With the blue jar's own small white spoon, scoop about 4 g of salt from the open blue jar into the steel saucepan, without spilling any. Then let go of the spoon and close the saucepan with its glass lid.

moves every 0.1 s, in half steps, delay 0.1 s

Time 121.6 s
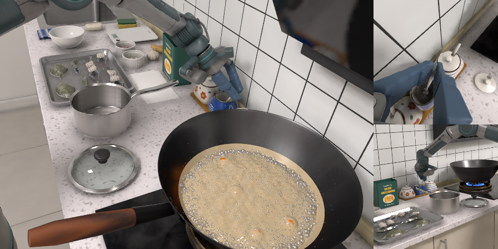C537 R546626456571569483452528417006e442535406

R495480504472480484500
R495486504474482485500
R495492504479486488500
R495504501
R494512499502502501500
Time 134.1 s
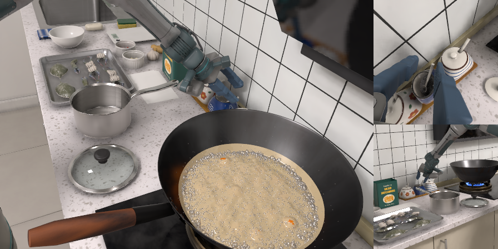C537 R547631457571570509464547420016e443527400

R518506501
R509502501503500499500
R503496499
hold
hold
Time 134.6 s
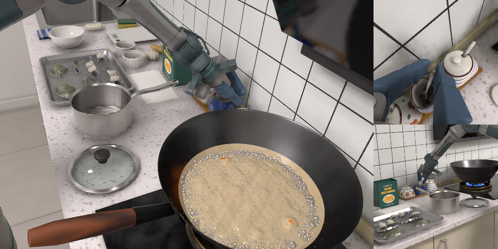C537 R549632458571569510464548420016e445530400

R496496500500500500484
hold
hold
hold
hold
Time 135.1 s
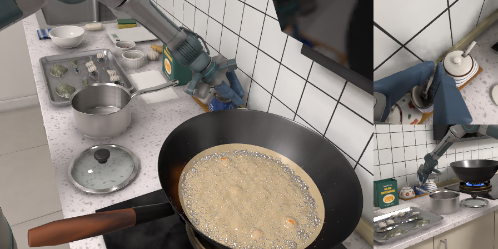C537 R549632458571569509464548420005e445530400

hold
hold
hold
hold
hold
